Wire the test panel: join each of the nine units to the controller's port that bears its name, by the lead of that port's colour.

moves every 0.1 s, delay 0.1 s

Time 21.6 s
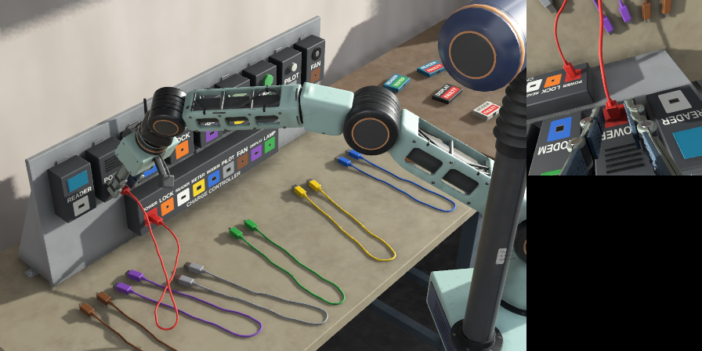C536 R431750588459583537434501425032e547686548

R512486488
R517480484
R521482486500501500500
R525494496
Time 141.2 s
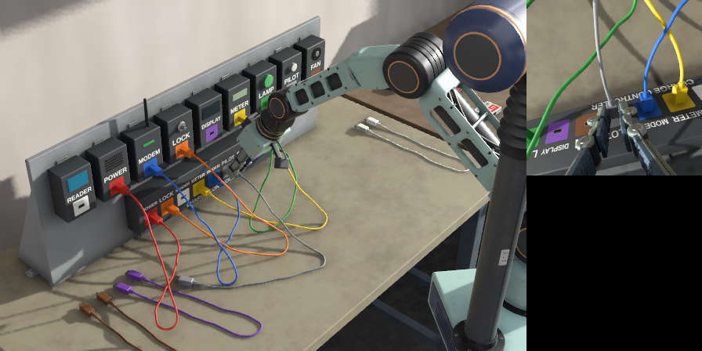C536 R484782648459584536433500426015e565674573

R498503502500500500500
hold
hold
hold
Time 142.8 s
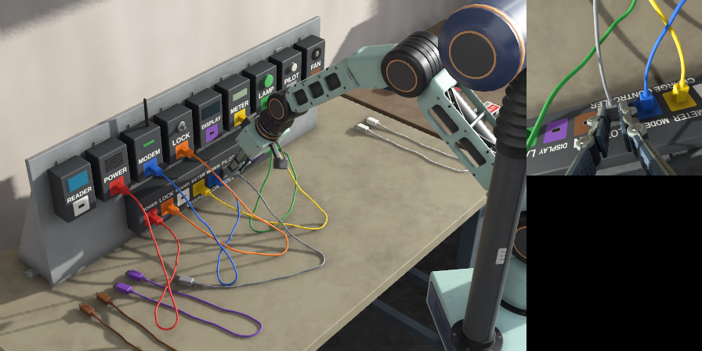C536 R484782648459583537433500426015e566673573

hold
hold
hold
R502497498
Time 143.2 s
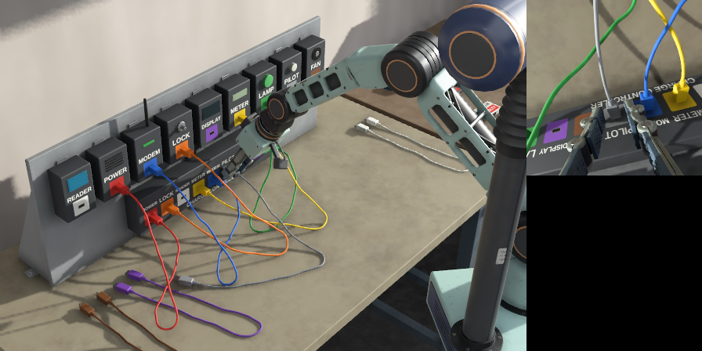C536 R484782648459583536433500426032e566673573

R507492493499500499500
R513484488
R520475482500498500500
R524469478500496500500
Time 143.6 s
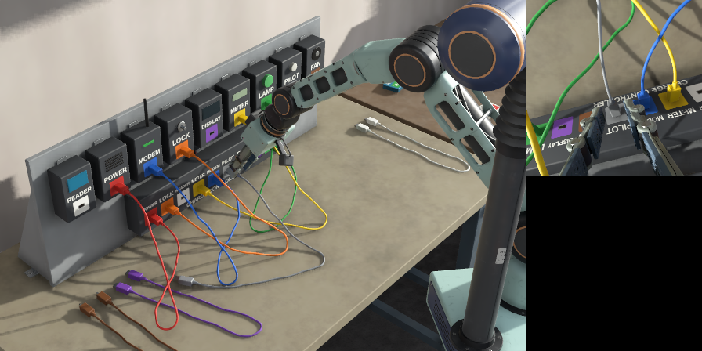C536 R491773641458584535435499424032e572666569

R527467475500496500500
R524470470500496499500
R518475463500494499500
R510484456499492500500
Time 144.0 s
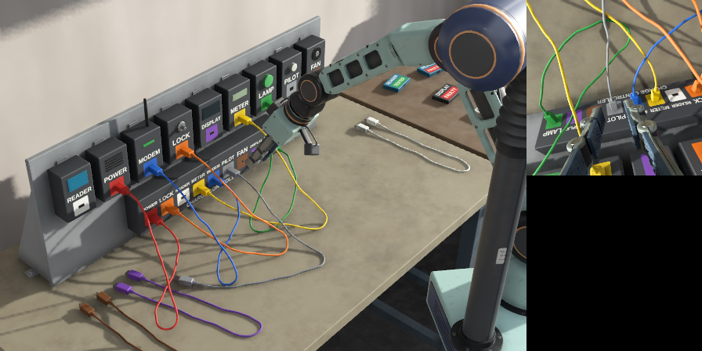C536 R500761627455583532441500419032e587654559

R499496453499492500500
R491504452500492500500
R487508449500491500500
R487508450500491500500
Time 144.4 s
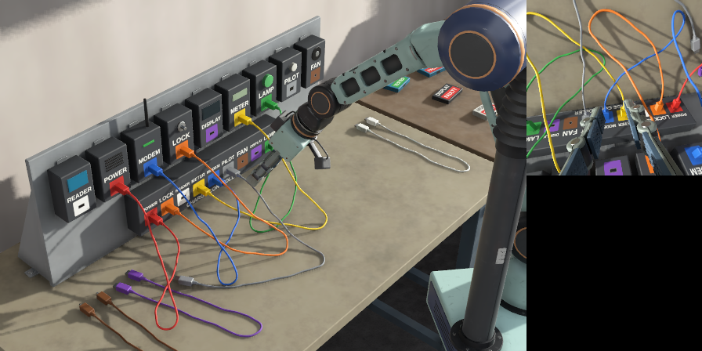C536 R497762605451583527452500412032e591650552

R487508451500491500500
R486509450500492500500
R487509452500492500500
R487509451500491500500
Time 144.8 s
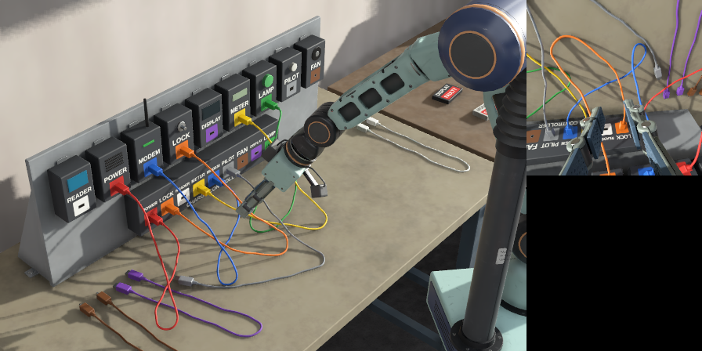C536 R493765586448583521462500408032e590649546

R488508454500492500500
R489507460499493501500
R492505472499495501500
R496503484500497500500
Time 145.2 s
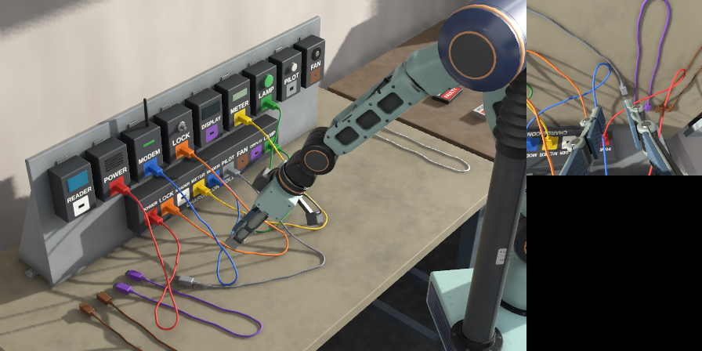C536 R489769570446583516471500404032e588650541

R498501491
hold
hold
hold
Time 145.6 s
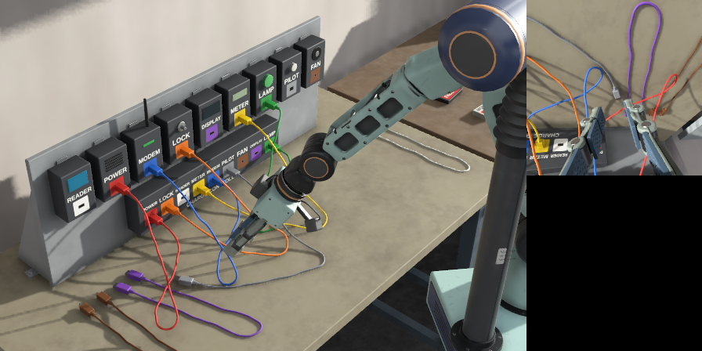C536 R488769567446583516472500404032e587650540

hold
R494505503500499500475
R487512505500499501500
R482517507
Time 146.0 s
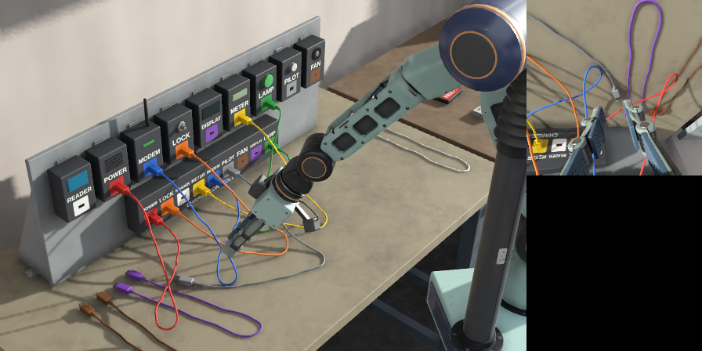C536 R484772569445582515473500404013e584651542

R479519507500499501500
R473525508
R468531510
R468531509
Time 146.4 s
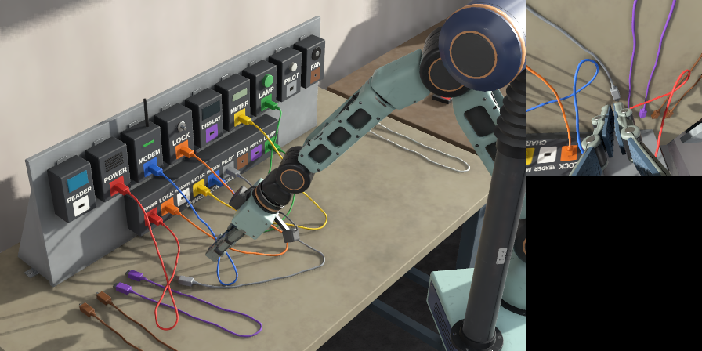C536 R472784572445582514474500403004e570660547

R471529509
R481523506
R490518503
R497509500
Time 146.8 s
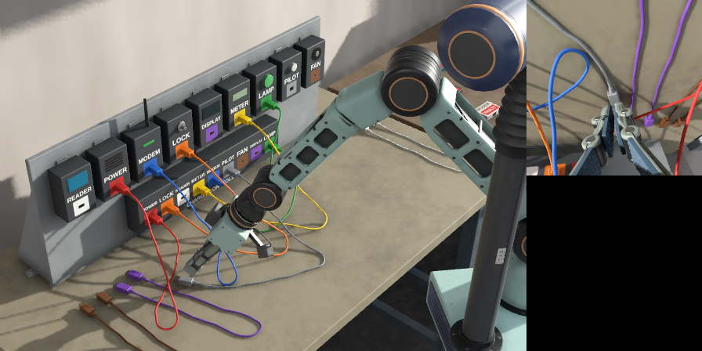C536 R465794574445582514474500403004e560669550

R499503500500500500528
hold
hold
hold
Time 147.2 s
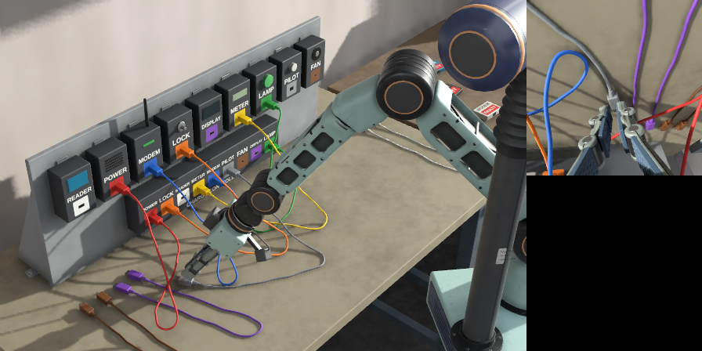C536 R464794574445582514474500403029e559670550

hold
hold
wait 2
R499505500501498501500
R497510500501496501500
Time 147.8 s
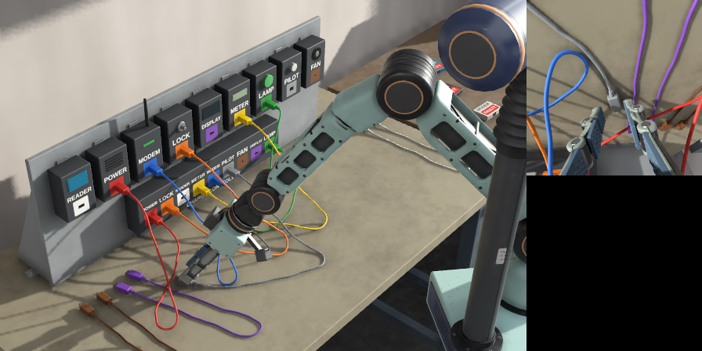C536 R464795574444582514475500403032e559670550

R497511501
R497508502500499500500
R499506499
R500502500
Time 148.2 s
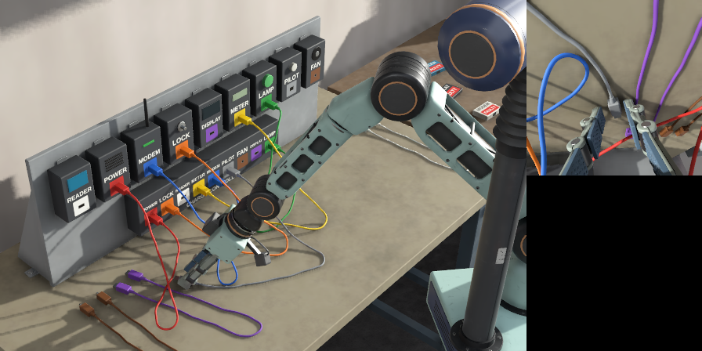C536 R463798574444582513478500402032e557673553

hold
R500500500500500500468
hold
hold
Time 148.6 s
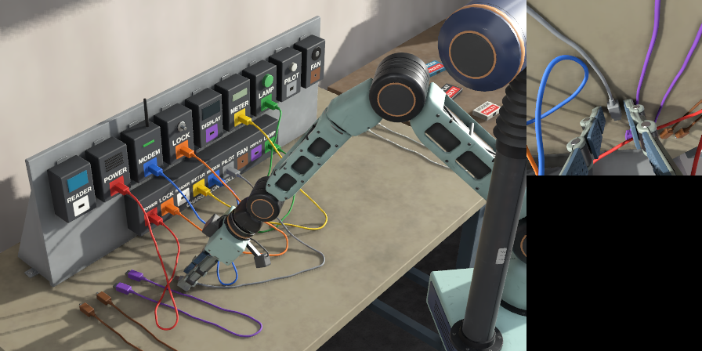C536 R463799574444582513478500402024e557673553

hold
hold
hold
hold
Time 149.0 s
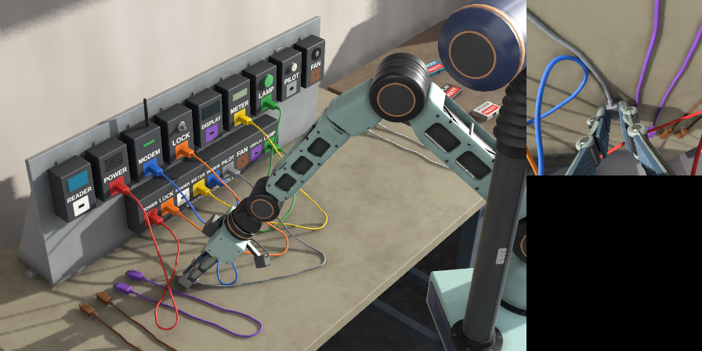C536 R463799574444582513478500402015e557673553

hold
R503490500
R508480499
R517471496
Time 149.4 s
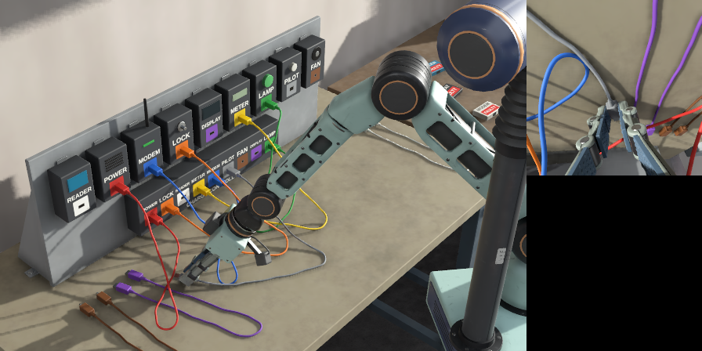C536 R466793574443581513478500402015e560670552

R524466494500501500500
R531464492500503500500
R535466492500503499500
R537467498500503499500
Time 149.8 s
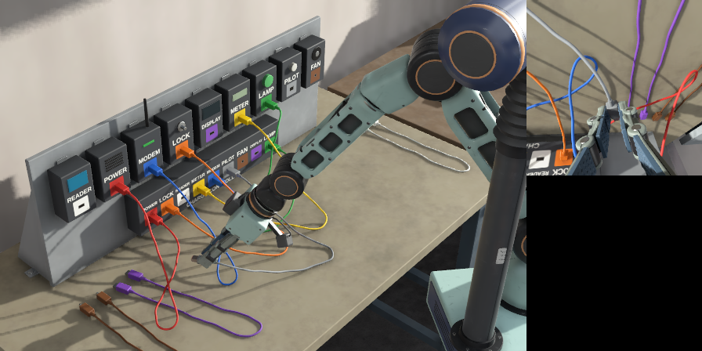C536 R480777571444581515475500403015e575657546

R537468507499503499500
R534474521499505499500
R529480535500506500500
R524486542500506500500
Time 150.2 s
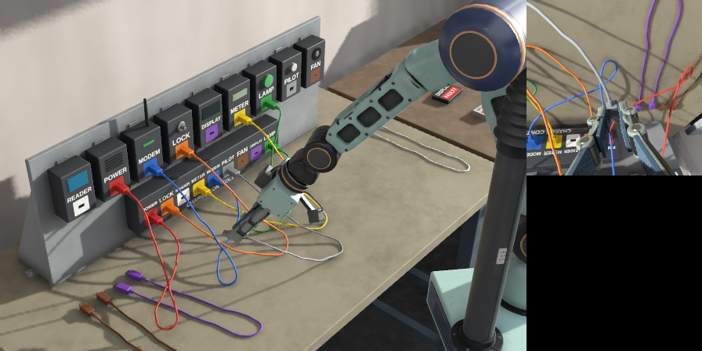C536 R492767580445581518468500405015e591649547

R522488545500505499500
R522488547500505499500
R522489546500506500500
R521488546501506500500
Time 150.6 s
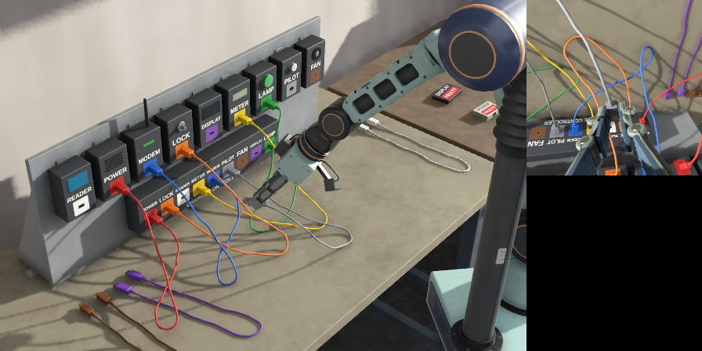C536 R501762600447582522461500408015e599648554

R522488547501506500500
R522488547500506500500
R522488546500505500500
R522488545500505500500
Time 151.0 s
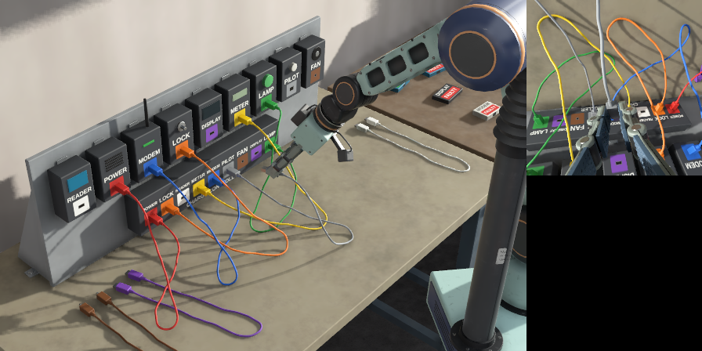C536 R510757620449582527453500411015e604648560

R522488546500506500500
R522488546501506500500
R522489546501505500500
R522488546500506500500
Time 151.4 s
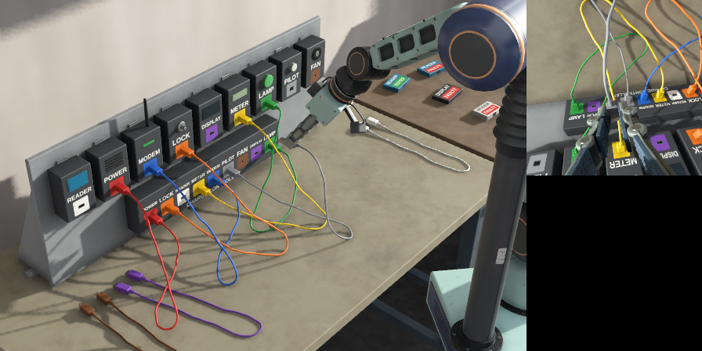C536 R521751643452582531446500416015e607649565

R521488546500506500500
R521488545501506500500
R522488545501505500500
R521488544500505500500
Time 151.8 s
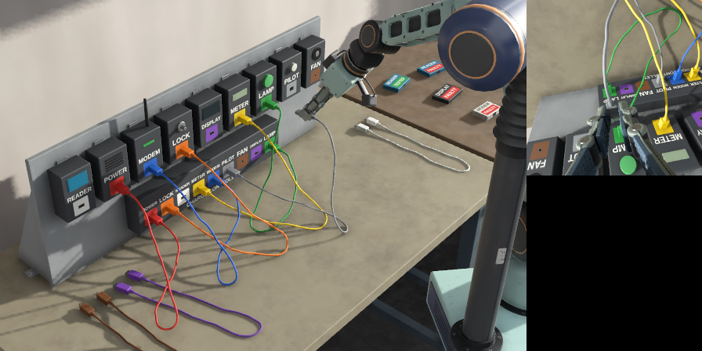C536 R529746661454582535440500420015e608652572

R519490543500505500500
R511497537501505500500
R500506529501504500500
R488513524501503500500
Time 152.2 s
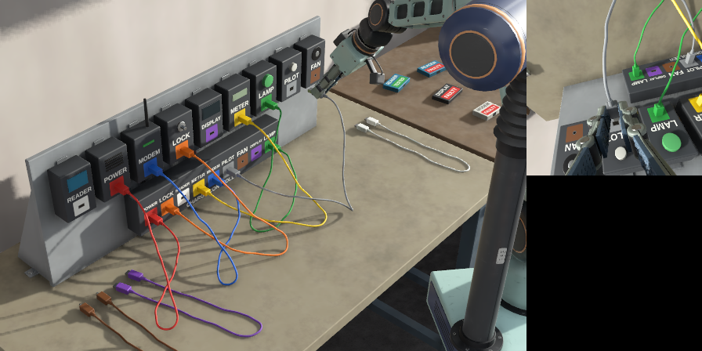C536 R533745677456582537435500424015e607656581

R482516521
R482512517
R487507512
R492502506
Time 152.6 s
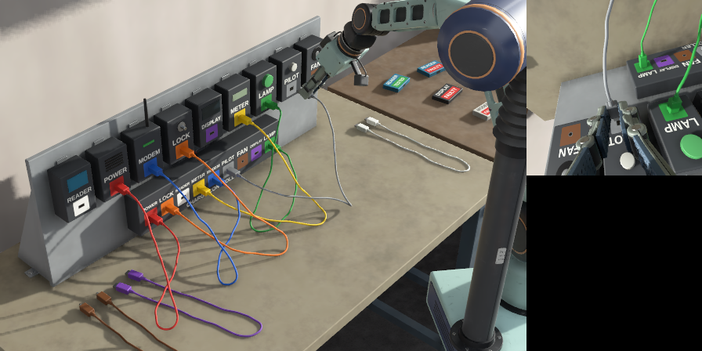C536 R525751685457582538434500425015e601663588

hold
hold
hold
hold
